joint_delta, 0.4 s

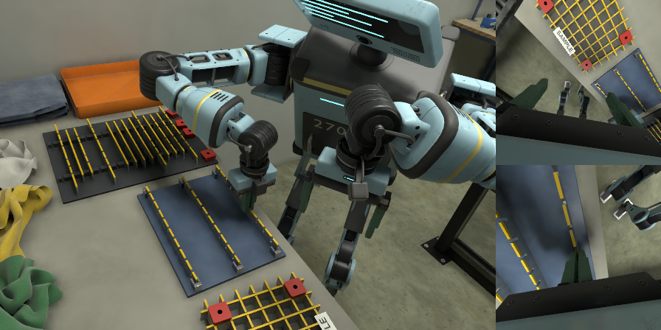R joints 122 43 -100 128 86 -83 29, 389 -162 46, -1 -1 -100, -82 57 0, 3. L joints 132 16 -78 78 99 -107 65, 540 59 257, 0 0 -100, 0 -100 0, 110. Torso joints 364. Base. Camera 1065 76 730, -74 -28 -61, -42 90 10

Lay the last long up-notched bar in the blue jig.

R490503495501485507499497 B500500500
